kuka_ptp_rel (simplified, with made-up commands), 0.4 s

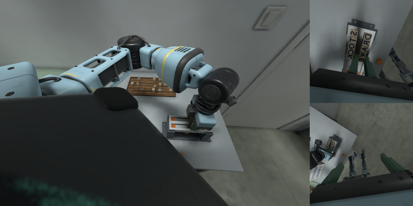R joints 147 35 -74 102 -58 115 -102, 402 -158 394, 0 0 -100, 0 -100 0, 110. L joints 115 33 -87 119 88 -93 42, 413 104 100, 0 0 -100, -70 -72 0, 17. Torso joints 383. Base. Head 50 51. Camera 172 58 479, 41 48 -78, 76 -65 0

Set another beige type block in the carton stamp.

L: PTP_REL {A1 -0.05, A2 -0.04, A3 -0.04, A4 -0.05, A5 -0.07, A6 0.04, A7 -0.01}
L: GRIP(31.8)
